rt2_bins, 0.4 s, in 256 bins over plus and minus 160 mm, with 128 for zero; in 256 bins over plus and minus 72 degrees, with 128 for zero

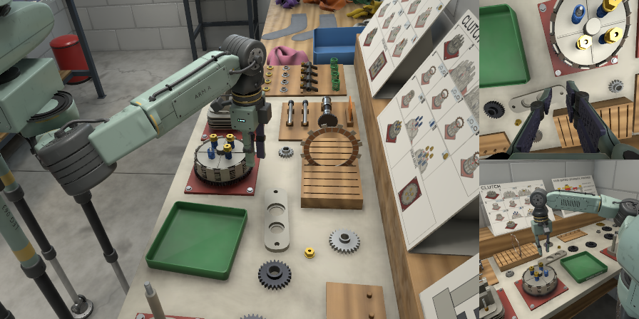R 694 22 121, 1 -1 -100, 21 98 0, 25. Base. Camera 832 -716 691, -18 77 -61, 98 16 -9

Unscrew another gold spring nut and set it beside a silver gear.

0 85 186 146 128 128 66 202 128 128 128
